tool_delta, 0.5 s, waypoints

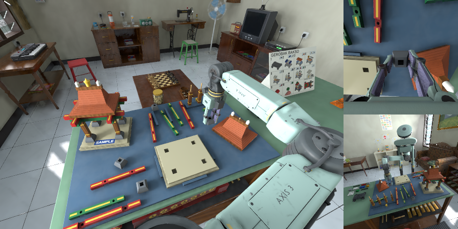R 186 482 512, 1 100 1, 92 -2 40, 37. Base. Camera 566, 0 66 75, 100 0 0

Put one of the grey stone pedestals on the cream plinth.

R447398486501499505463 B500500500
